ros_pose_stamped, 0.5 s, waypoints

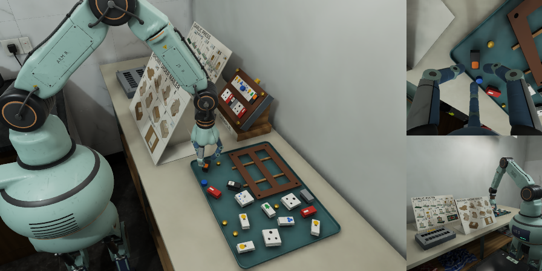R -88 -485 74, 0 0 -100, -90 -43 0, 40, tips 0 -28 147, 24 14 147, -24 14 147. Base. Camera -795 -256 792, 73 -23 -64, -30 -95 0
pose: {position: {x: -0.0882, y: -0.4853, z: 0.0743}, orientation: {x: -0.846, y: 0.533, z: 0.000, w: 0.002}}
gripper: {position: 0.0399}
thumb: {thumb_x: 0.0000, thumb_y: -0.0282, thumb_z: 0.1466}
index: {index_x: 0.0242, index_y: 0.0138, index_z: 0.1468}
middle: {middle_x: -0.0242, middle_y: 0.0137, middle_z: 0.1468}
base: {forward: 0.0000, left: 0.0000, turn_left: 0.000}

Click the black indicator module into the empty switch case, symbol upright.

pose: {position: {x: -0.0860, y: -0.4883, z: 0.0363}, orientation: {x: -0.846, y: 0.533, z: 0.000, w: 0.002}}
gripper: {position: 0.0403}
thumb: {thumb_x: 0.0000, thumb_y: -0.0283, thumb_z: 0.1466}
index: {index_x: 0.0244, index_y: 0.0140, index_z: 0.1469}
middle: {middle_x: -0.0245, middle_y: 0.0139, middle_z: 0.1469}
base: {forward: -0.0001, left: 0.0000, turn_left: 0.000}
